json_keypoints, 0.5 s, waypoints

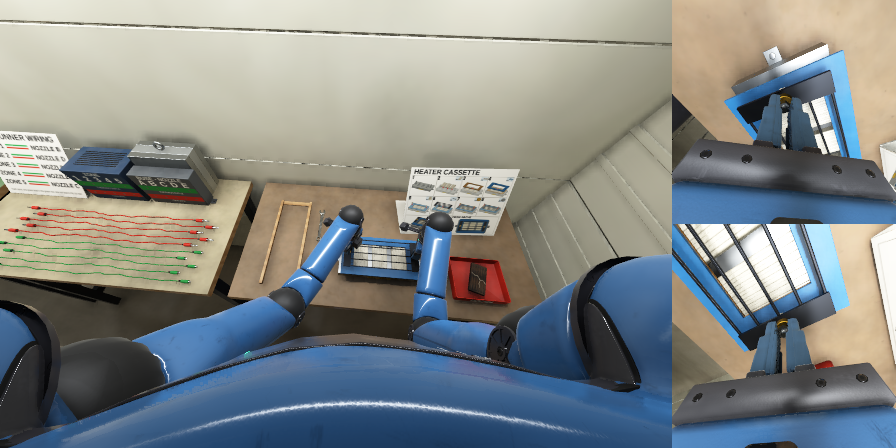R 435 -340 97, 0 0 -100, 90 -44 0, 12. L 477 -80 98, -1 0 -100, 73 -68 0, 12. Base. Camera 98 -5 893, 53 -4 -85, -7 -100 0
{"right": {"points": [435.3, -340.6, 216.8, 421.0, -333.1, 96.8, 449.9, -347.2, 96.8]}, "left": {"points": [478.0, -79.6, 217.7, 489.0, -91.0, 97.7, 465.6, -69.0, 97.8]}, "base": [0.0, 0.0, 0.000]}

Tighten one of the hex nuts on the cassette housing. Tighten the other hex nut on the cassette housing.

{"right": {"points": [435.8, -340.6, 216.6, 435.7, -316.6, 96.7, 436.8, -363.8, 96.5]}, "left": {"points": [478.2, -78.8, 217.9, 471.4, -101.6, 98.0, 484.1, -56.2, 97.9]}, "base": [-0.3, 0.3, -0.001]}
